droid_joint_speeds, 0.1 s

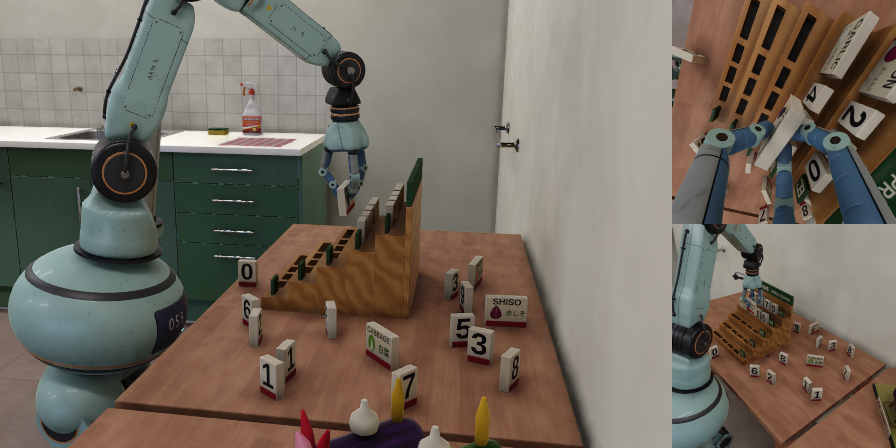R joints -28 8 111 -1 50 32, 372 214 1048, 4 8 -100, 100 -5 4, 17, tips 0 -21 147, 11 8 146, -12 7 146. Torso joints 274. Base. Camera 613 -1229 1333, -18 96 -24, 98 18 0

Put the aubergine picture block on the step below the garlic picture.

[-0.54, 0.33, -0.14, -0.34, -0.22, 0.70, 0.99, 0.000, 0.000, 0.000, 0.000, 0.000, 0.000, 0.000, 0.000, 0.000, 0.000, 0.000, 0.000, 0.00]
